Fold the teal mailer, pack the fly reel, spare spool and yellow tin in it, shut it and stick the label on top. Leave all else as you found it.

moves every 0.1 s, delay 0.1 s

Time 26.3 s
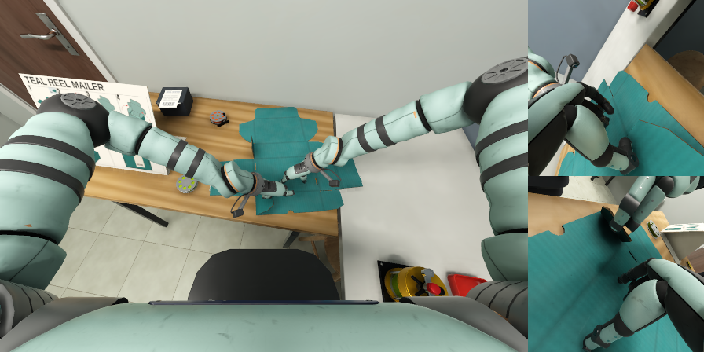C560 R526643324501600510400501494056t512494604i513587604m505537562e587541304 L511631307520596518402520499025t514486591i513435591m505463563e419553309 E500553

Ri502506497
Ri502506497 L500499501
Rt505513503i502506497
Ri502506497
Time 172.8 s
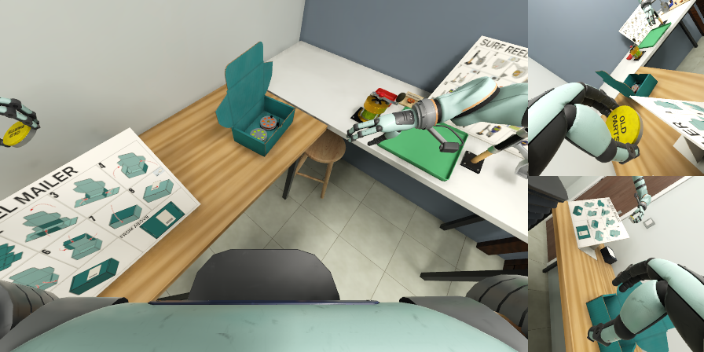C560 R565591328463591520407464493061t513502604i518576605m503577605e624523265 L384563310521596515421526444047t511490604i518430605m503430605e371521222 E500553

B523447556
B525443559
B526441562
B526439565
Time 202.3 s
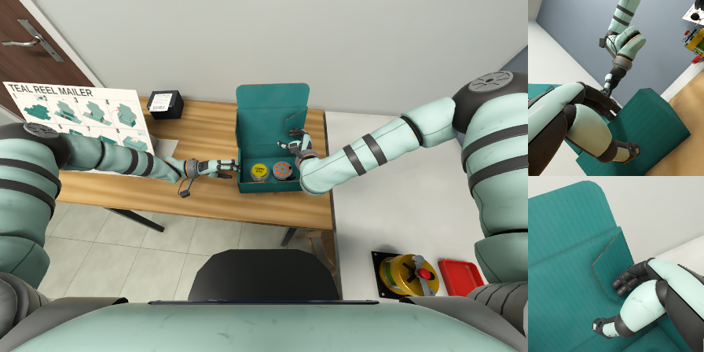C560 R517608347434541562568500573045t513511604i517570604m504568605e585546306 L474631328579561509439579498044t513489604i517432605m503433605e399561299 E500553

R498499506
R500499498 Lm501513498
R504499483499499500500i500501501e502497499
R510499471499498500500e508496497
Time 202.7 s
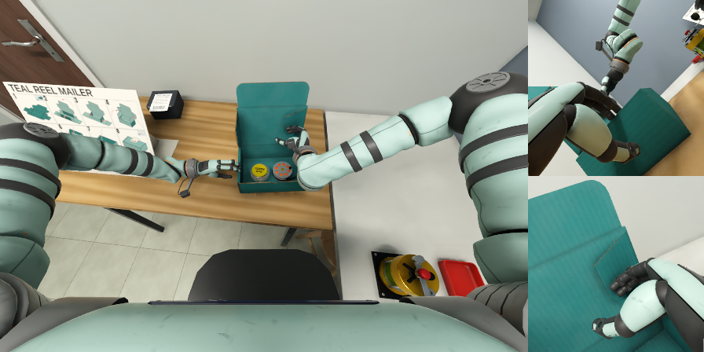C560 R517608349434541562569500573043t513511604i518566605m504568605e585546306 L474631328579561509439579498044t513489604i518432605m503433605e399561299 E500553

R517499467500497500500e514497494
R523499466500497500500i500501500
R527499467500497500500
R525499472
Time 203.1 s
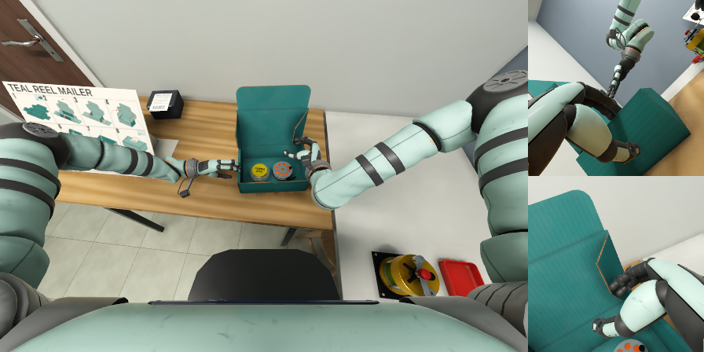C560 R523607335432542560566500575044t513511604i518567606m504568605e591544303 L474631328579561509439579498045t513489604i518432605m504432605e399561299 E500553

R514499485
hold
hold
hold
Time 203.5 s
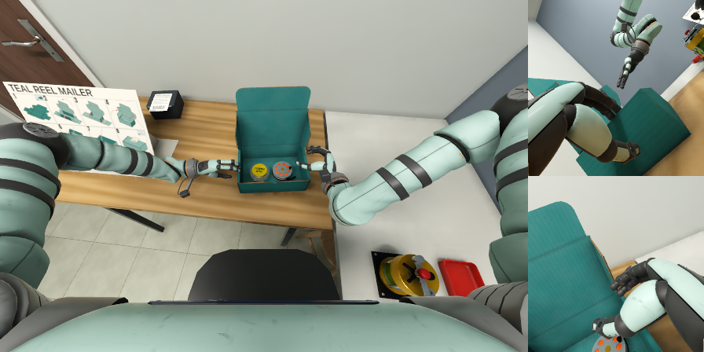C560 R530607327431542559565500576044t513511604i518567606m504568605e597545300 L474631328578561509439579497044t513489604i518432605m504432605e399561299 E500553

Li499520496
hold
R501500500
Lm500513497
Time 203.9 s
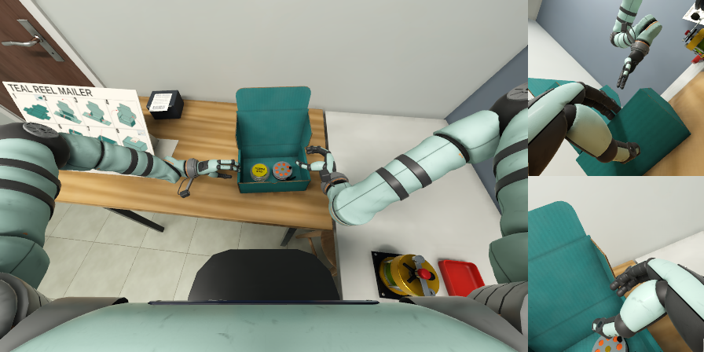C560 R530607327431542559565500576044t513511604i518567606m504568605e597545299 L474631328578561509439579498044t513489604i518432605m504432605e399561299 E500553

hold
hold
R488501496495495500500
R475502491490491500500e490491506
R465501487486487502500e489489506 Lm501512498
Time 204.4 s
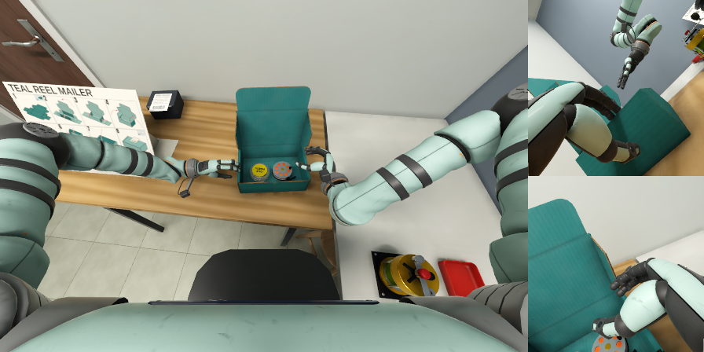C560 R528608326429543555562503578044t513511604i518567606m504568605e597544300 L474631328578561509439579498044t513489604i517432605m503433605e399561299 E500553

R458500485484483506500e491490504
R454496483485481510500e491492504
R452492483487481513500e493498504
R453487484489480515500
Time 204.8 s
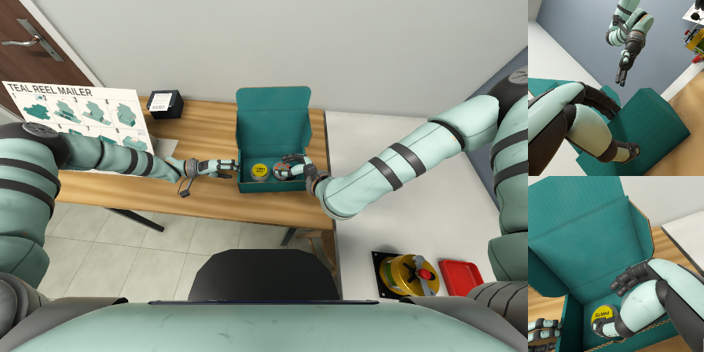C560 R510608319415545527541525588044t513511604i518568606m504568605e592540302 L474631328578561509439579498044t513489604i518432605m504432605e399561299 E500553

R455483485492480517500 Lm500512499
R460477486497479518500
R466472488501479519500 Li499520497
R474468490505479518500
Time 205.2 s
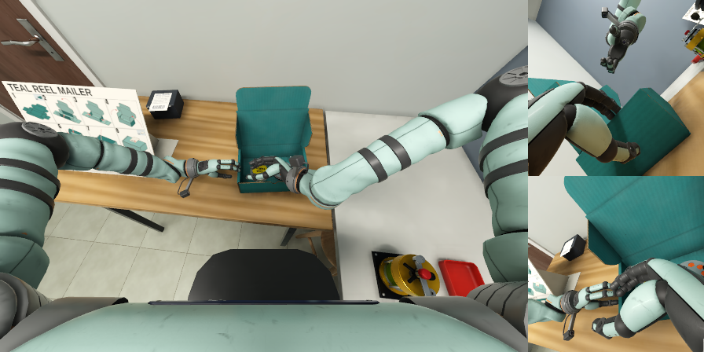C560 R490600311403524495506541591044t513511604i518568606m504568605e591544303 L474630328578561509439579498045t513489604i518432605m504432605e399561299 E500553

R481464490509479517500 Li500521497
R489456490514479515500 Li500521497m500513498
R497451491518479512500
R504454492522480507500
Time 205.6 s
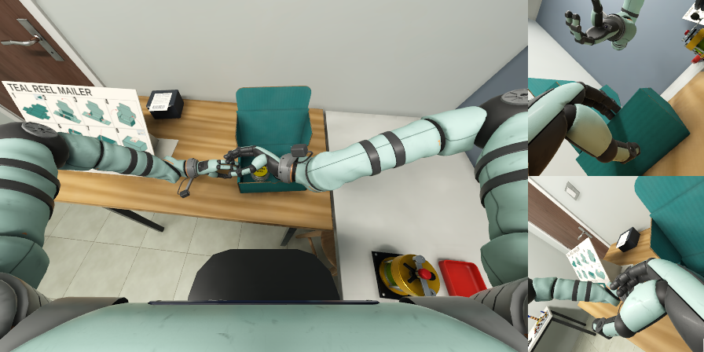C560 R481583305406503466468525591044t513511604i518568606m504568605e596550300 L474631328578561509439579498045t513489604i518431605m503432605e399561299 E500553

R509461493525482503500
R513472498527486498500 Li500522496
R516481505528491494500 Lm501513497
R517488510528494490500
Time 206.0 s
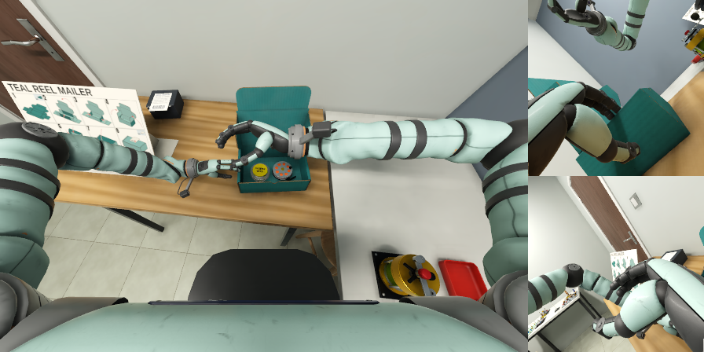C560 R484567302418517445443492582044t513511604i518568606m504568605e605559293 L474631328578561509439579498045t513489604i518431605m503432605e399561299 E500553

R517493515527497487500 Li499522496
R517496523525501484500
R518498530524505482500 Lm500513498
R521498537522510482500
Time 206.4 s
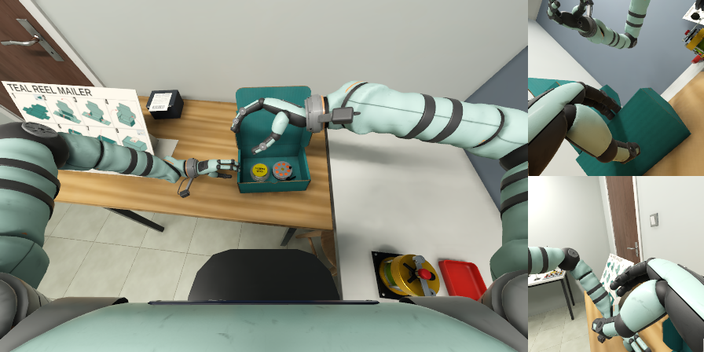C560 R493564309428554456436473572044t513511604i518568606m504568605e609553290 L474630328578561509439579498045t513489604i518432605m504432605e399561299 E500553

R523496543520514482500
R524493546517517482500
R525491548514520483500
R524490548511522484500 Li499522496
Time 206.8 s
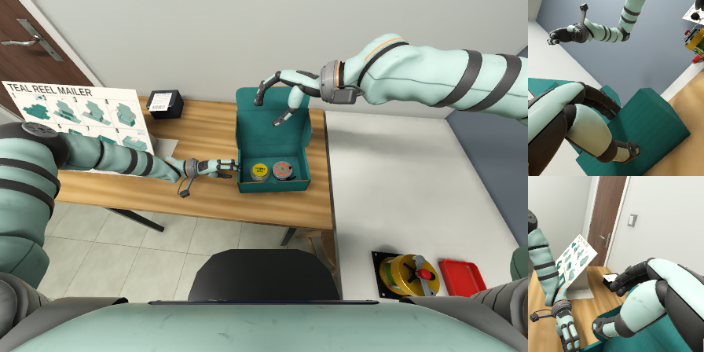C560 R504564328442581489442468575044t513511604i518568606m504568605e611537288 L474630328578561509439579498045t513489604i518432605m503432605e399561299 E500553

R522488546509524486500
R518489541506525489500
R512491536503524490500
R503493529501523491500
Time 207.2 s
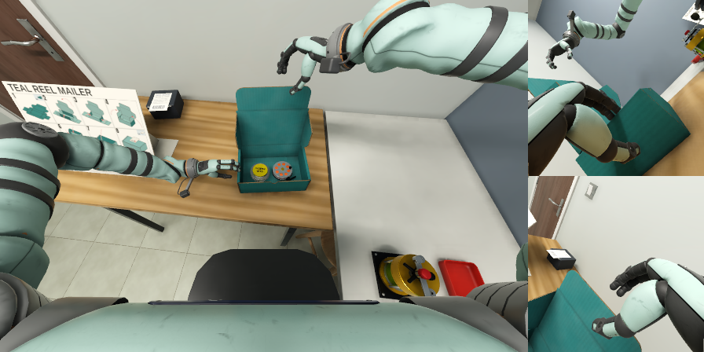C560 R515559348462591518464468588044t513511604i518568606m504568605e607530290 L474630328578561509439579498045t513489604i517432605m503432605e399561299 E500553

R493496521499521492500
R481499512497518491500 Li500523496
R469500504497515490500e449479521
R456501494498511488500e440478519
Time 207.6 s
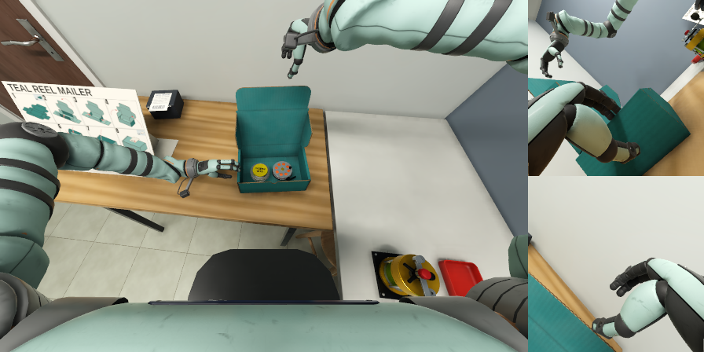C560 R514557358481595525489473595044t513511604i518568606m504568605e594524298 L474630328578561509439579498045t513489604i517432605m503432605e399561299 E500553

R451502487499508488500e436479514
R467508490499504492500e458491508 Lm501512499
R488513497
R500515500
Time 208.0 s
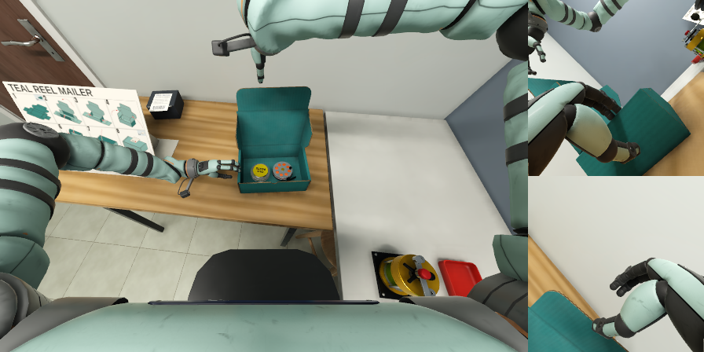C560 R498559355499597524497476597044t513511604i518568606m504568605e572516304 L474631328579561509439579498045t513489604i518432605m503432605e400561299 E500553

R502512500
R501508500
R500506500 Lm500513497
hold
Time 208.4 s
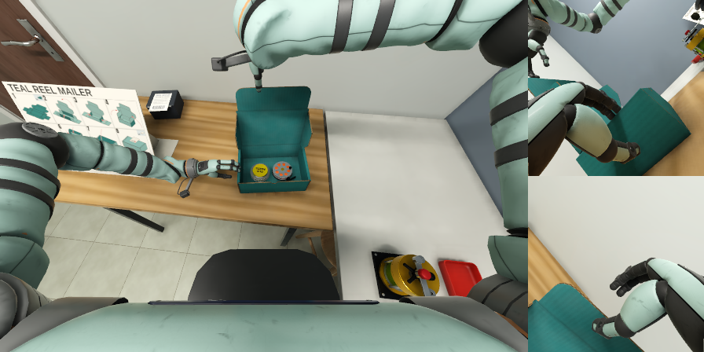C560 R497565355499597524497476597044t513511604i518568606m504568605e571519305 L474631328578561509439579497045t513489604i518432606m504432606e399561299 E500553

Li500523495
hold
Li499523495
R499502501501500500500t500503500i500497500m500497500
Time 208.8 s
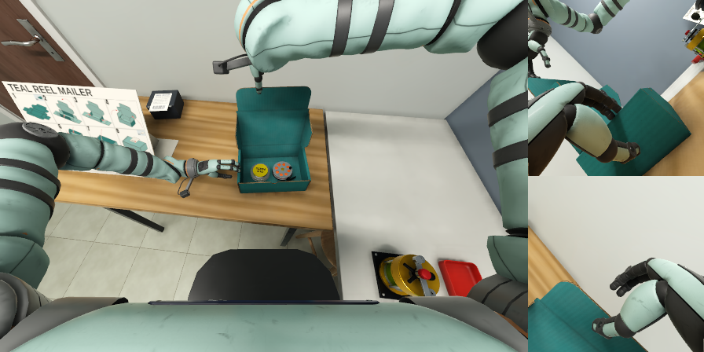C560 R497565355499597524497476597044t513511604i518568606m504568605e571519305 L474631328579561509439579497044t513489604i519432605m504433605e399561299 E500553

R500513501504500500500t500508500i500491500m500491500
R501524501508500501500t500512500i500488500m500488500 Lm500512498
R501527501513500501500t500511500i500489500m500489500
R500525501517500501500t500503500m500494500
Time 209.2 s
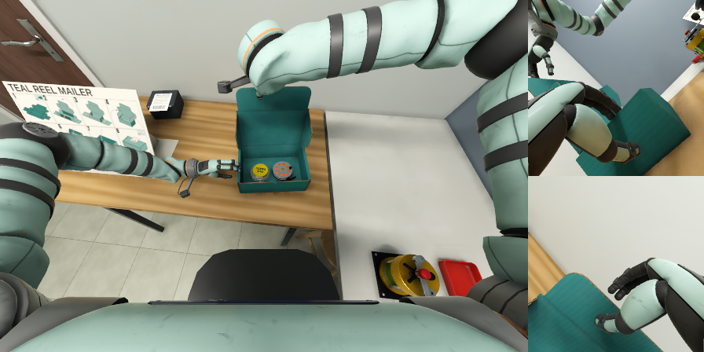C560 R497572356499594533497467594027t513519604i518558606m504559606e571523307 L474631328579561509439579497044t513489604i518432605m504433605e399561299 E500553

R499520501519500501500t500503500m500497500
R499515500520500501500i500497499
R500510499521500501500t500509498i499493498m500496499e493519504
R500505498522500501500t500503500i499500500m500499500e493521504
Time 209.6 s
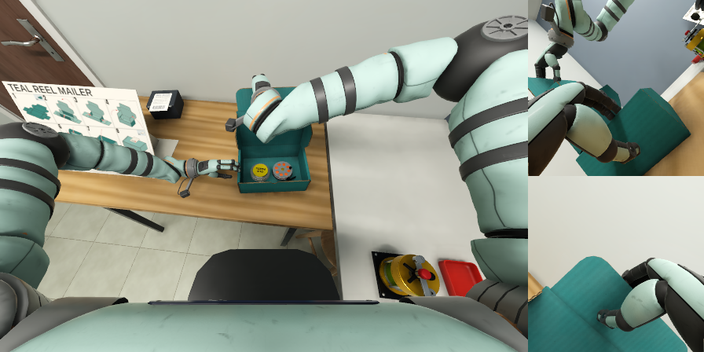C560 R497580357498581559497441581018t513523604i518553605m504554605e570533309 L474631328579561509439579498044t513489604i518432605m503433605e399561299 E500553

R500503496521500501500t500505499i500497499m500498499e497529503
R500503494518500501500t501509498i500495499m500498499e500535502
R501503493514501500500t501508498e501533500
R501503493511501500500t501507498i500495499e501528499
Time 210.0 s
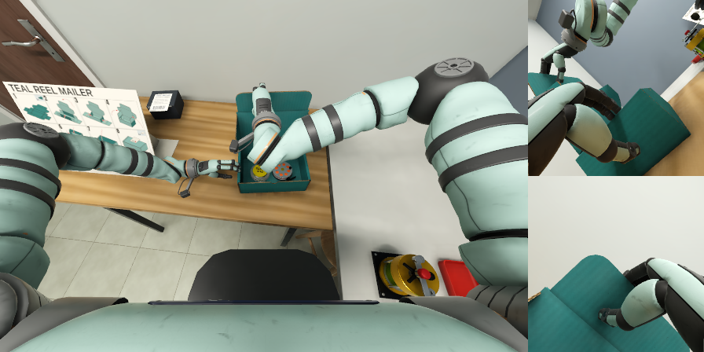C560 R497581355497560580498420560014t513525604i518552605m504551604e568544310 L474631328579561509439579498044t513489604i517432605m503433605e399561299 E500553

R501503495507500500500t501505499i500496499e502519499
R500503496504500500500t501504499i500497499m500501500e502514499 Lm500511498
R500500497t500503499e502512499
R501496497502500499500i500497500e503509498 Lm500511499
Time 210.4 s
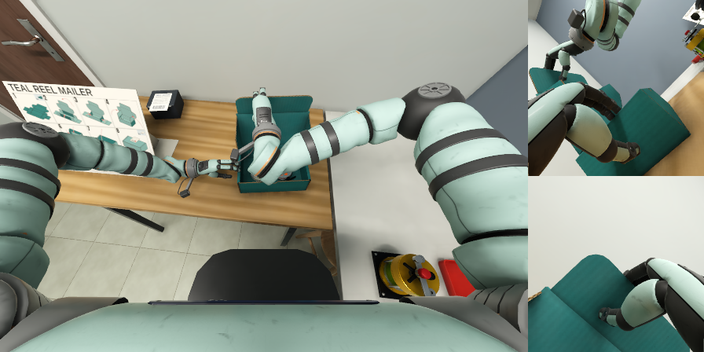C560 R497581352497553585499415553014t513525604i518552605m504551604e569553310 L474631328578561509439579498044t513489604i517433605m503433605e399561299 E500553

R501493498t501504499e504508498
R500491498501500500500t501508498i500496499m500499500
Rt501510498
Lm501512498
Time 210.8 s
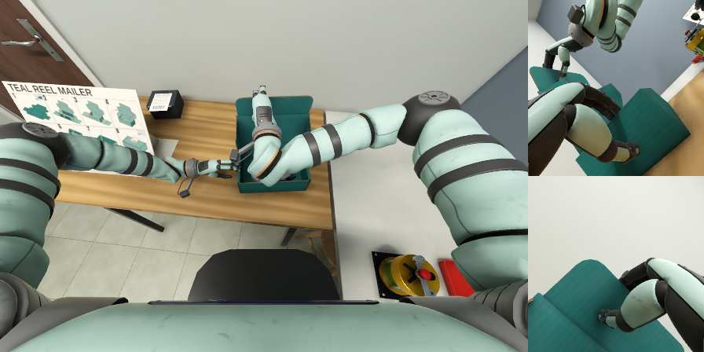C560 R497578350497552585498415552015t513523604i518550605m504551604e571556309 L474631328579561509439579498044t513489604i517432605m503432605e399561299 E500553

hold
Rt501507499
Rt501509498m500499500
Rt502518494i499491497m500496499
Rt503527489i499486494m500493497
Ri499485494
Rt503526489i499486495m500495498
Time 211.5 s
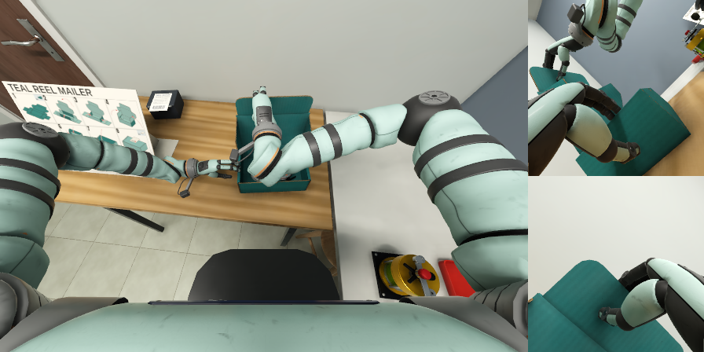C560 R497578350497552585498415552008t513527604i518548603m504547603e571556309 L474631328579561509439579498044t513489604i517432605m503432605e399561299 E500553

Ri499489496
Li500522495
hold
hold
Li500522496
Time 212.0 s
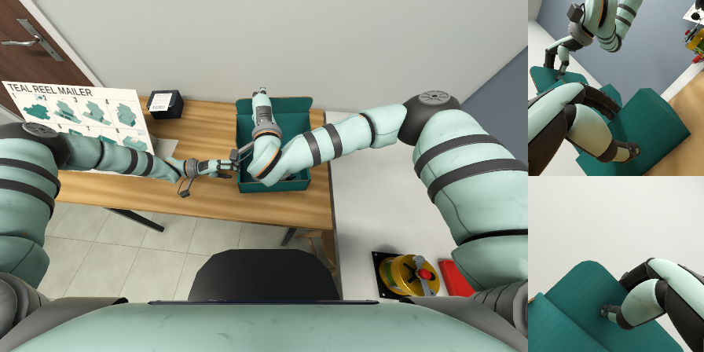C560 R497578350497553585498415553003t513528604i517545603m504544602e571556309 L474631328579561509439579497044t513489604i519432605m504432605e399561299 E500553

Lm500511498
hold
R501498500
Li499523496
hold
R501499500502500500500
R501501496506500500500e500513498
R501504493510500501500e501524496
R501506492511500501500e500525495
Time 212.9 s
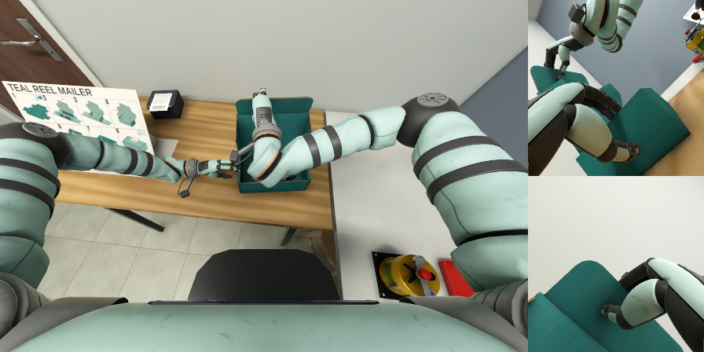C560 R498579349498550587498413550003t513529603i517545603m504544602e571559309 L474631328579561509439579497045t513489604i519432605m503432605e399561299 E500553

R501508492511500501500t502525488i500488496m500495498e499521495
R501509493509500500500e499518495
R501510493506500500500t502523489m500493497e500517495
R500511493504499500500e500517495 Li498524495
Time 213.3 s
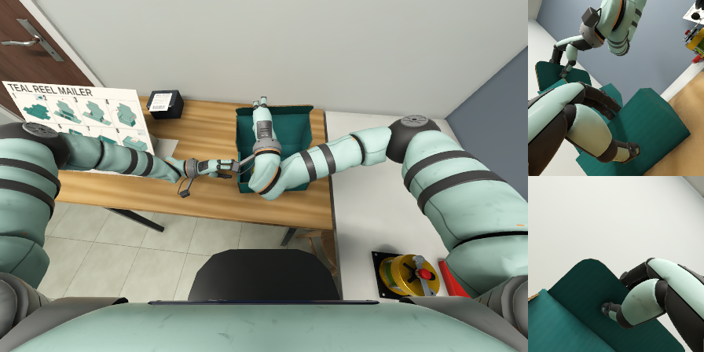C560 R498581346497537593499407537000t513532603i519544603m503545603e571568307 L474631328578561509439579497045t513489604i519432605m503432605e399561299 E500553

R500512492503499500500e500517494
R501514491t502519491i497487494m502491495e501519492
R501516491t502516493e501522490 Li500524496
R500517489i495485493m501489494e501524489
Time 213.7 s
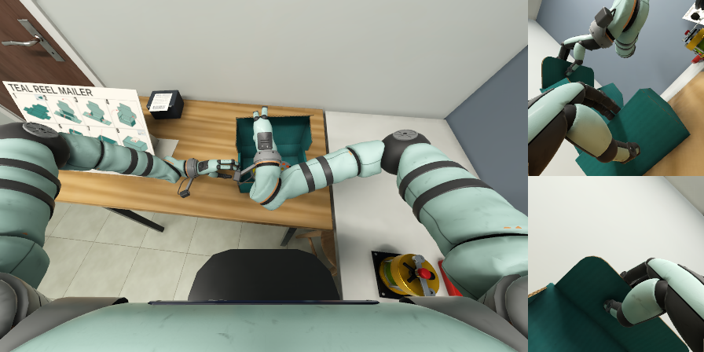C560 R498585342497532595499405532000t514536601i521546605m503546604e571575304 L474631328578561509439579497044t513489604i517432605m503432605e399561299 E500553

R499518486e500522490 Lm501511499
R499517485e499518491
R500516486t501520491i493488494e500518490
R500515489e500517490 Li500524495
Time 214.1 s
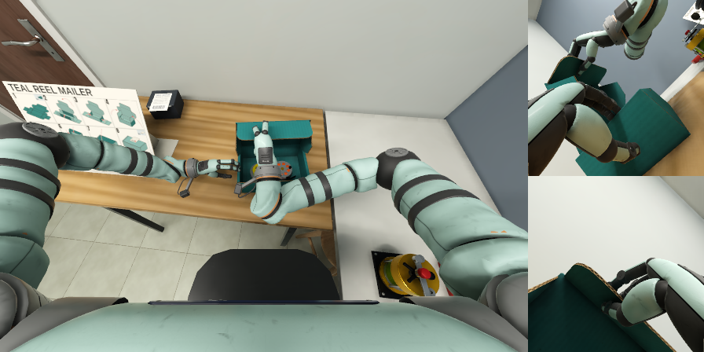C560 R498590335497532595499405532000t514532603i524543604m502544602e572584300 L474630328578561509439579497045t513489604i517432606m503432605e399561299 E500553

R499514492e500514491
R499512498t502522489m502495499
R499509503 Lm501511498
hold
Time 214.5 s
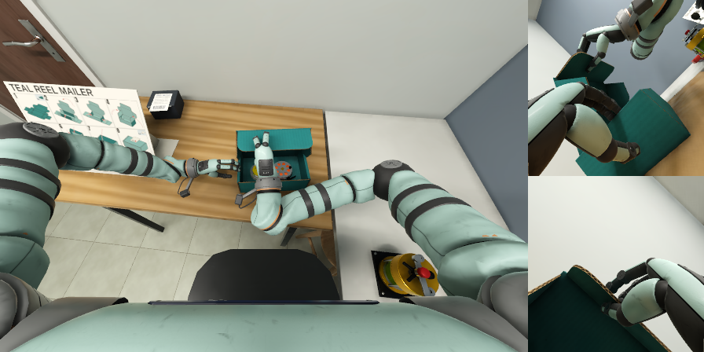C560 R498593331496530595500405530000t514532603i523544604m502545603e572589297 L474630329578561509439579497044t513489604i518433605m503433605e399561300 E500553

hold
Rt500505498i494492497m500506500
Rt498484501i500499500m500507499 Li499523495
Rt496475503i501499500m500507500 Lm501510498
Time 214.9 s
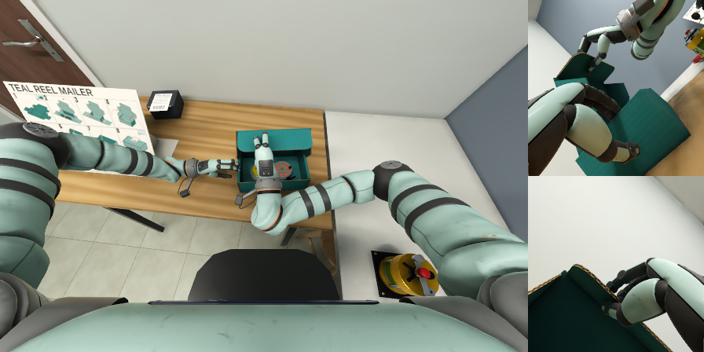C560 R498594331496531595500405531001t514533603i522545605m504547604e572590297 L474630329578561509439579497044t513489604i518433605m504433605e399561300 E500553

Rt496471502m500514504
Rt496472499m500514504 Li500522495
Rt497480498m500514503
Rt498486498m500515502
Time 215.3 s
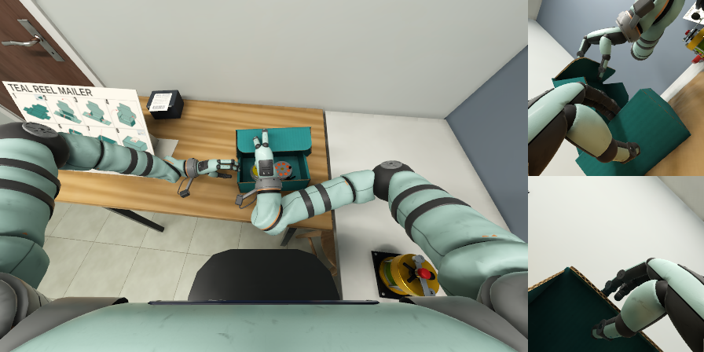C560 R498594331497532595499405532039t510502605i525546605m503562607e572590297 L474630328578561509439579497044t513489604i517433605m504433605e399561299 E500553

Rt499494499m500515501
Rm500514500 Lm500509499
Rm500512498
Rm500511498
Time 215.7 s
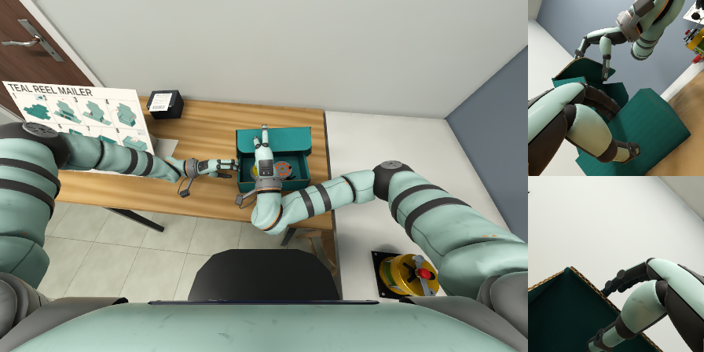C560 R498594331497532595499405532057t508493604i525546605m503579608e572590296 L474630328578561509439579497044t513489604i518433605m504433605e399561299 E500553

Rm500511497
R500502502m500511496
R505503502496499497500m500508497 Li500521496
R509504502491497493500i499498499 Lm500509499
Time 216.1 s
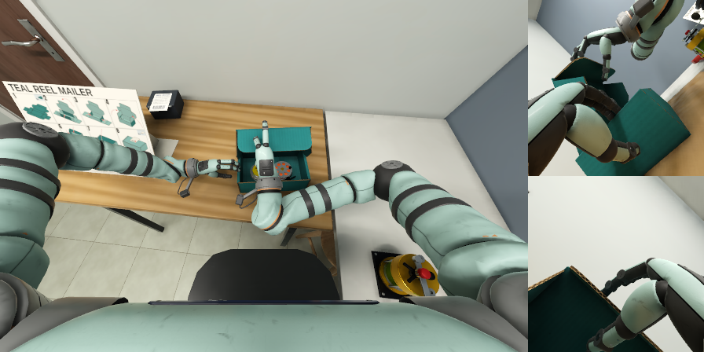C560 R499594331497533594499406533064t508493603i525547605m503592604e572589296 L474630328578561509439579497044t513489604i518433605m504432605e399561299 E500553

R508506501486494486500
R505507499482490480500e515464515
R503512494482489479500e512464514
R502517489483489482500e509472509
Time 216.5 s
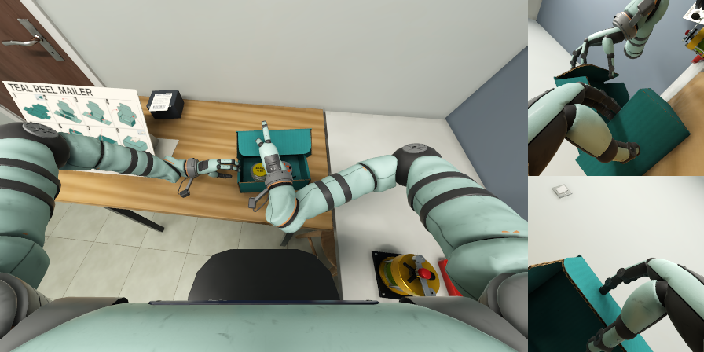C560 R501597330496552585474417550067t508493603i527550606m503595603e579580300 L474631328578561509439579497045t513489604i518432605m503432605e399561299 E500553

R501519489483489484500e507474508
R501519492484489486500e505472507
R500519494487490488500e503474506 Li499522496
R501519495490491490500e500479505
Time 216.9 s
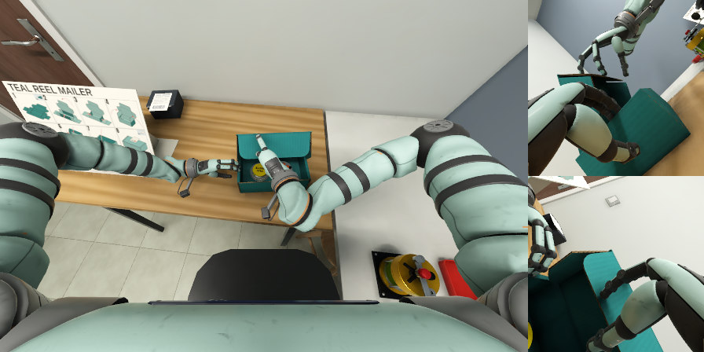C560 R502605325497570571449438559065t508493603i524544604m503598602e582568304 L474631328578561509439579497045t513489604i518432605m503432605e399561299 E500553

R501514497494494493500m501494503
Rm502489504
R500503501497500499500m503488504
Rm503486503
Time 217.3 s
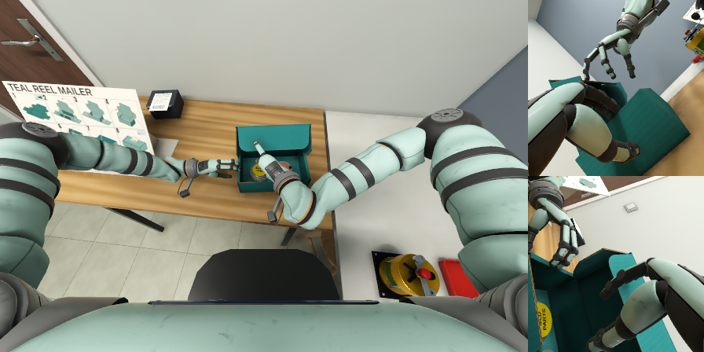C560 R502608323497574567441445559065t508493603i524544604m503598603e582562305 L474630328578561509439579497045t513489604i518432605m503432605e399561299 E500553

Rm502487503
Rm500491502
Rm498498501 L500506499t500494501i500506500m500503500
Rm496507498 L500499499t500488500i500502500m500501500
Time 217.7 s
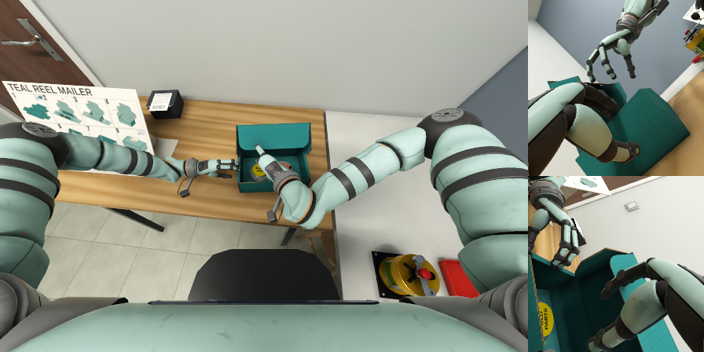C560 R502609323497575566441445559060t508493603i524544604m505587605e582562305 L474630328578561509439579497045t513489604i518432605m503432605e399561299 E500553

Rm494514496 L499493499500500502500i500501500
Rm495514495 L497487499500500499500t500489500i500501500m500501500
Rm498514494 L495476496500500498500t500499500i500503500m500503500
Rm503507497 L493464493t500496498i500507499m500505499e489471495
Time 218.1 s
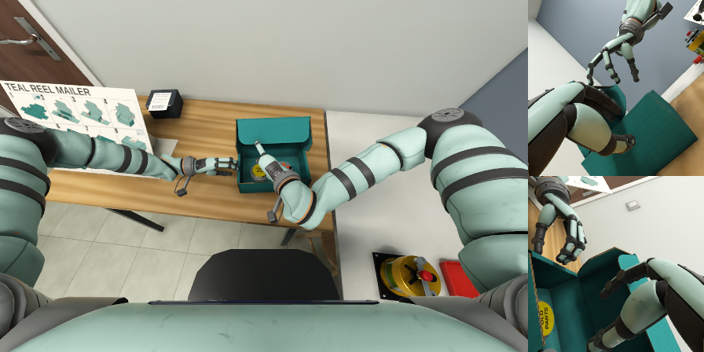C561 R502609322497575566441446560067t508493603i524544604m498602601e583562304 L473626327578561509439579497032t513477604i518433605m503433605e397558297 E500553

Rm508498501 L492456494499502502500t499500500i500502500m500502500e486463491
Rm509491505 L493451496498503505500t500498500i500505500m500506500e485459487
L495448501496505507500t500500501i500509500m500510500e489457487
L498448506495507509500t500498500i500511500m500511500e497459491
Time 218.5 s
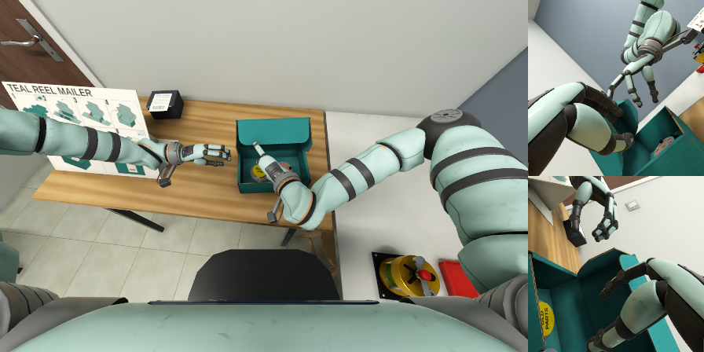C560 R502609323497575566441446560068t508493603i524544604m505603601e583562304 L469607326575566506434576498026t513476604i518438605m503438605e390542293 E500553

L502452511494507512500t500498500i500505500m500505500e502464494
L506457515493508513500t500499500i500502500m500502500e512467501
L508464518493508514500t501490497i500506498m500503499e521472509
L511472520493508514500t500500501i500502500m500502500e527480515
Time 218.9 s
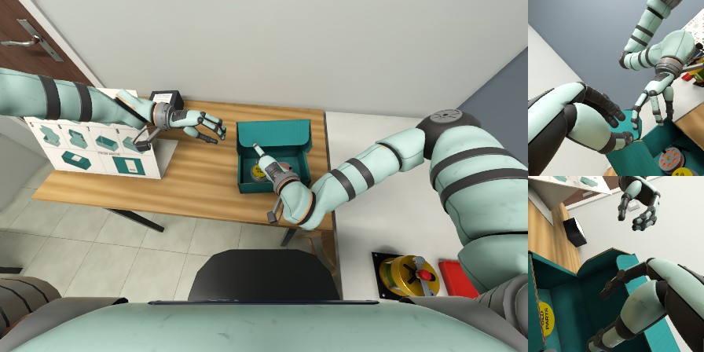C560 R502609323497575566441446560066t508493603i524544604m507600603e583562304 L470587331562578491421562500016t513475604i518446605m503446605e391525290 E500553

L513479521492508514500t500495499i500503499m500502499e532486519
L514485521492508514500t501489496i500508497m500505498e537491522
L516491521493508514500t500502501i500499501m500500501e540498523
L519497521494508514500m500499501e542507524
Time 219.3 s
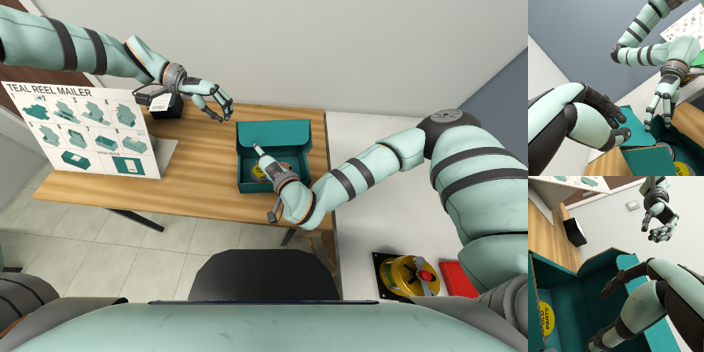C560 R502609323497575566441446560066t508493603i524544604m507600603e583562304 L475580340541588475410543505002t514466602i518453603m503450604e405517297 E500553

L521505521493508514500e547517526
L523513521493508514500
L525523517495507512500
L525531511496506509500t500501500e546544516
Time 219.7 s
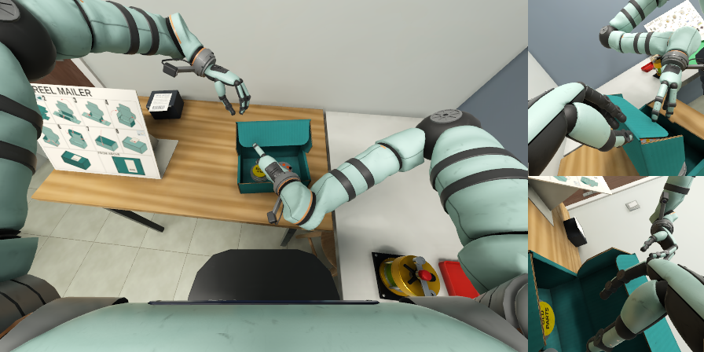C560 R502609322497575566441446560066t508493603i524544604m507600603e582562304 L483584349517591462404524513012t513473605i518448606m503448605e426523307 E500553

L521532506497504506500e534544509
L514528501e521532504
L508518498
L503507498
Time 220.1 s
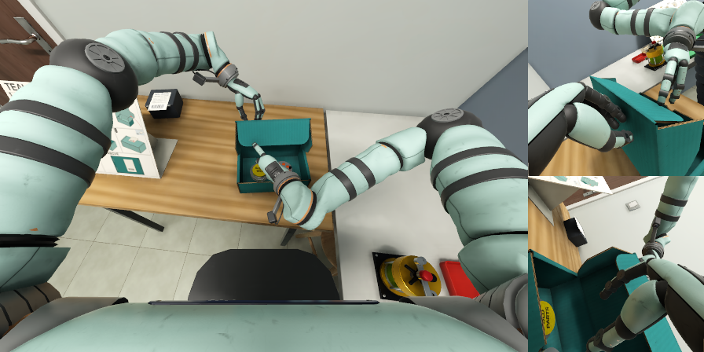C561 R502609322497575566441446560066t508493603i524544604m508600602e582562304 L491596351508590458403517517013t513474605i518448605m503448605e441538311 E500553

L500502497
hold
hold
R501499500501500500500 L500500496
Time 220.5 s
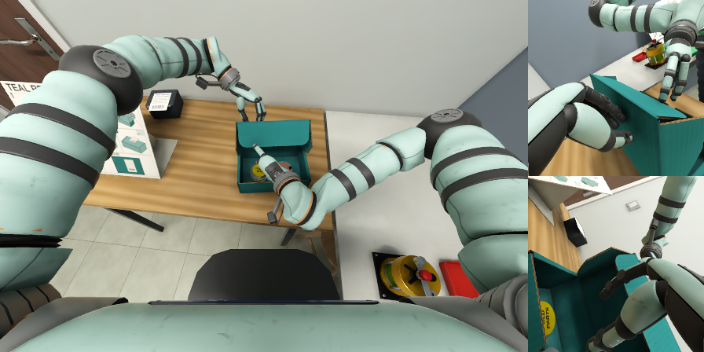C560 R502609322497575566441446560066t508493603i524544604m508599603e582562304 L492597351509590458403517517013t513474605i517448605m503448605e442540311 E500553

R501499500502500500500 L501501493
R501498499 L501501491501501500500i501499500
R500498498 L500501489i501498500
R500500495 L500501488502500500500
